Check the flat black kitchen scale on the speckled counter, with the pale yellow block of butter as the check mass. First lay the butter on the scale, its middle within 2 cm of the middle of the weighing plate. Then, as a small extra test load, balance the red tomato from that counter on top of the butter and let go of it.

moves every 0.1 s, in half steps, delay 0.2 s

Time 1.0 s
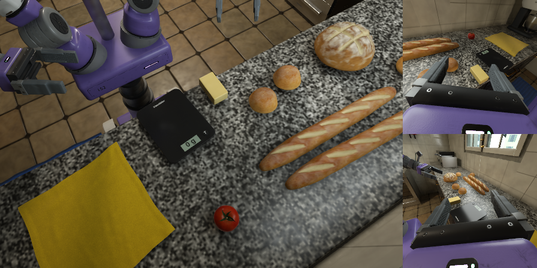C565 R427613341599513502504478403094e348571404 L522637397499540409400506503094e466570467

L474538465530476504500
L473542463530474506500
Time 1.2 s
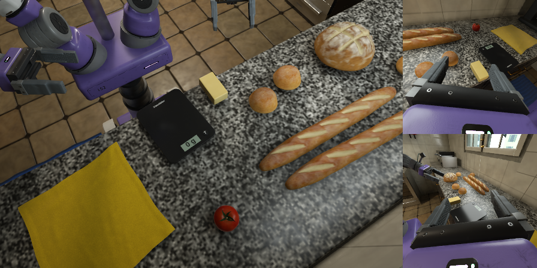C565 R427614341599513502504478403094e348571404 L519642393506550414400504496094e461569467

L470544460527472507500
L469548457525472509500
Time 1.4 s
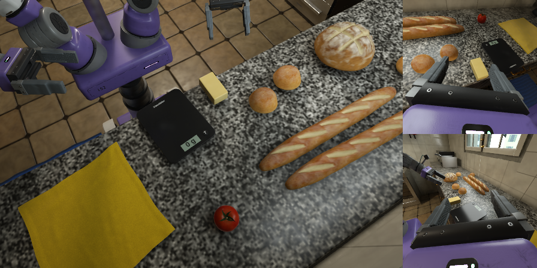C565 R427613341599513502504478403094e348571404 L517645390511557419401503489094e457568467

L469552455521470507500
L475544462515474505500
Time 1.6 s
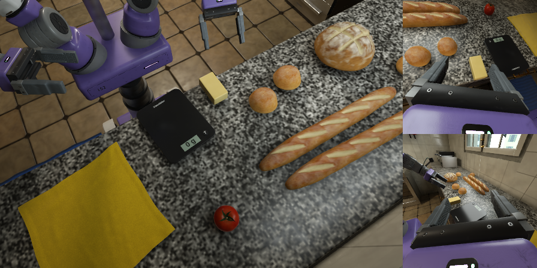C565 R426613341599513502504478403094e348571404 L513652384519567428403501476094e455568466

L483530475509482503500
L493520485504488501500
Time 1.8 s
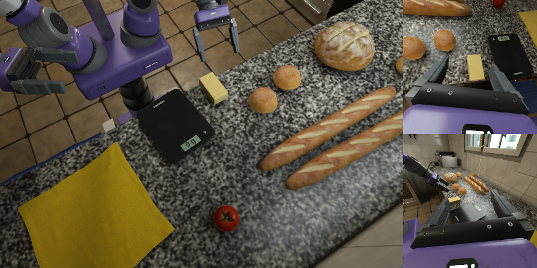C565 R427614341599513502504478403094e348571404 L510656380524570433406501467094e458568465

L494518487502492501500
L491518488503492503500e540508508
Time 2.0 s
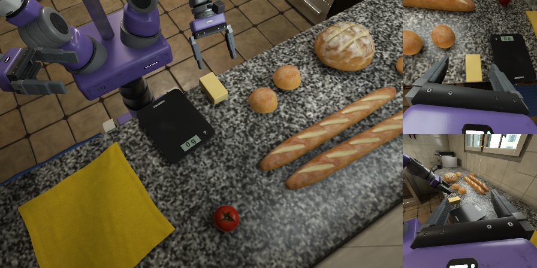C565 R426614341599513502504478403094e348571404 L510658379526571435407501464094e461568465

L492520487503490503500e546510508
L493520485504490501500e543510498
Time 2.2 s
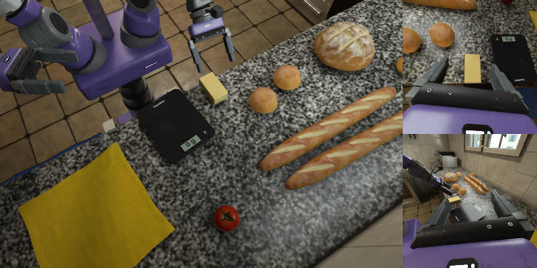C565 R427613341599513502504478403094e348571404 L508660377527572437408500460094e465569465

L495522483502490501500
L498530482502486501500
